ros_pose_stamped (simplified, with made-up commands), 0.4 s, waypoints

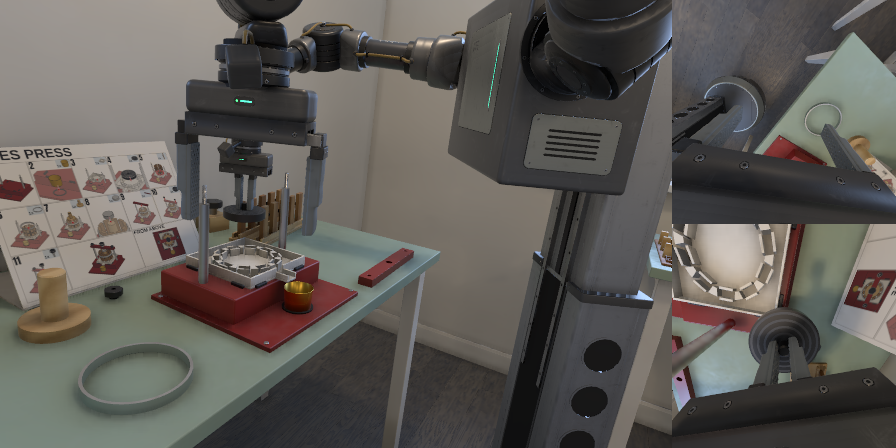R 569 -221 915, 0 0 -100, 100 -9 0, 15. L 430 371 1056, 0 0 -100, 99 -11 0, 110. Base. Camera 339 797 1174, 1 -96 -27, -100 -4 9
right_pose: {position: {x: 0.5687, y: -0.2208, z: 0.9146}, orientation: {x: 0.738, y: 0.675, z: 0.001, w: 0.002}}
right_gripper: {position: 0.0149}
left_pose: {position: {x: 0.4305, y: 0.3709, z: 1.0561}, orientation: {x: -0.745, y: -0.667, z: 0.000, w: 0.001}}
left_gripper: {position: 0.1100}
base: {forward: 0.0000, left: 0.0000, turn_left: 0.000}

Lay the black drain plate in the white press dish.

right_pose: {position: {x: 0.5384, y: -0.1108, z: 0.9429}, orientation: {x: 0.716, y: 0.698, z: 0.001, w: 0.003}}
right_gripper: {position: 0.0000}
left_pose: {position: {x: 0.4297, y: 0.3706, z: 1.0565}, orientation: {x: -0.746, y: -0.667, z: 0.000, w: 0.001}}
